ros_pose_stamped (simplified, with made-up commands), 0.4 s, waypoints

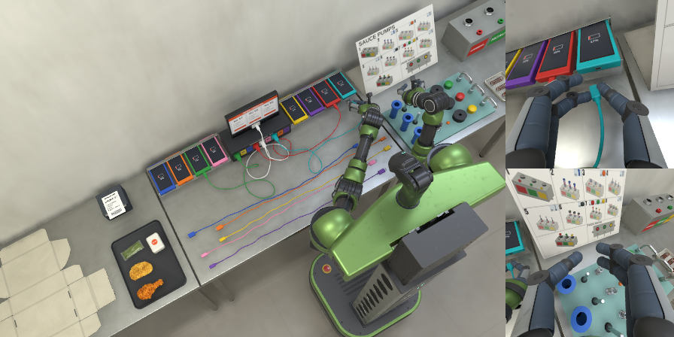R 524 -473 999, 68 -51 -52, -43 -86 27, 20, tips 0 -19 145, 12 17 146, -12 18 146. L 666 -300 821, 86 11 -49, -8 -93 -35, 12, tips 0 19 148, 12 -18 147, -12 -3 139. Base. Camera -233 524 2608, 42 -13 -90, -47 -88 -10
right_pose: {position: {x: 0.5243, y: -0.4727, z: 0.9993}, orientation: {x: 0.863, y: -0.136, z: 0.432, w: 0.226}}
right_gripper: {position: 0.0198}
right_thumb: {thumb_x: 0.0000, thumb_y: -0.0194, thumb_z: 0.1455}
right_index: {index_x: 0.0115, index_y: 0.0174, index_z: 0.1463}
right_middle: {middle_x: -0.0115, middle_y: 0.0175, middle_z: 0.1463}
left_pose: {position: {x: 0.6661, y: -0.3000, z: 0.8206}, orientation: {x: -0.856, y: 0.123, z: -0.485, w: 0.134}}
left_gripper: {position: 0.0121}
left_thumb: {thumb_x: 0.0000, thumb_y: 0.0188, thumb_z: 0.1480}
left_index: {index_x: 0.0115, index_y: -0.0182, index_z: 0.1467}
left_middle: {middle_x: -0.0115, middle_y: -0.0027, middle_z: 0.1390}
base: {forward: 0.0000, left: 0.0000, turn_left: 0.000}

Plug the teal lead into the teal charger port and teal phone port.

right_pose: {position: {x: 0.5245, y: -0.4727, z: 0.9992}, orientation: {x: 0.863, y: -0.136, z: 0.432, w: 0.226}}
right_gripper: {position: 0.0195}
right_thumb: {thumb_x: 0.0000, thumb_y: -0.0202, thumb_z: 0.1456}
right_index: {index_x: 0.0115, index_y: 0.0168, index_z: 0.1463}
right_middle: {middle_x: -0.0115, middle_y: 0.0174, middle_z: 0.1463}
left_pose: {position: {x: 0.6482, y: -0.2981, z: 0.8128}, orientation: {x: -0.829, y: 0.218, z: -0.508, w: 0.076}}
left_gripper: {position: 0.0000}
left_thumb: {thumb_x: 0.0000, thumb_y: -0.0004, thumb_z: 0.1411}
left_index: {index_x: 0.0115, index_y: -0.0181, index_z: 0.1467}
left_middle: {middle_x: -0.0115, middle_y: 0.0162, middle_z: 0.1265}
base: {forward: -0.0001, left: 0.0000, turn_left: 0.000}
